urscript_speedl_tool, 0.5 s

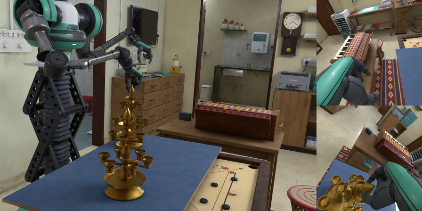R -126 250 1630, 0 100 0, 55 0 83, 11, tips 16 29 124, 16 66 125, 7 44 64, -10 41 57, -22 40 52. L -77 120 2003, 3 93 -36, -100 1 -7, 28, tips 15 -17 124, 15 -76 126, 7 -43 74, -10 -40 66, -22 -39 60. Base. Camera 581, 1 20 98, 100 -6 0

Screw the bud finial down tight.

speedl(in_tool([-0.002, 0.001, 0.000, 0.00, 0.02, 1.91]), a=5) # right
rq_move(255) # right
set_thumb([0.000, -0.002, 0.001]) # right
set_index([0.000, 0.003, 0.003]) # right
set_middle([0.000, 0.001, -0.002]) # right
set_ring([0.000, 0.004, -0.003]) # right
set_little([-0.001, 0.002, -0.001]) # right
speedl(in_tool([0.000, 0.000, 0.000, 0.00, 0.00, 0.00]), a=5) # left
rq_move(179) # left
set_thumb([0.000, 0.000, 0.000]) # left
set_index([0.000, 0.000, 0.000]) # left
set_middle([0.000, 0.000, 0.000]) # left
set_ring([0.000, 0.000, 0.000]) # left
set_little([0.000, 0.000, 0.000]) # left
set_base([0.000, 0.000, 0.000])
